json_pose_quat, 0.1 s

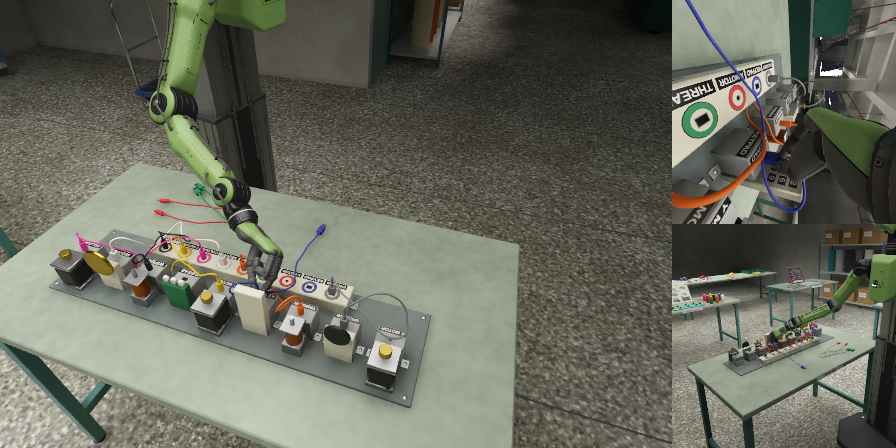R 501 -570 110, 25 -74 -62, 95 31 1, 0, tips 14 40 123, 17 56 126, 6 44 69, -10 40 60. Base. Camera 958 -963 796, -41 63 -66, 84 54 -1
{"arm": {"position": [0.501, -0.570, 0.110], "rotation": [0.356, 0.531, 0.727, -0.251], "gripper": 0.000, "thumb": [0.014, 0.040, 0.123], "index": [0.017, 0.056, 0.126], "middle": [0.006, 0.044, 0.069], "ring": [-0.010, 0.040, 0.060]}, "base": [0.000, 0.000, 0.000]}

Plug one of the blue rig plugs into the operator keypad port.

{"arm": {"position": [0.494, -0.570, 0.098], "rotation": [0.350, 0.532, 0.729, -0.251], "gripper": 0.001, "thumb": [0.016, 0.049, 0.120], "index": [0.019, 0.043, 0.121], "middle": [0.006, 0.044, 0.066], "ring": [-0.010, 0.041, 0.057]}}
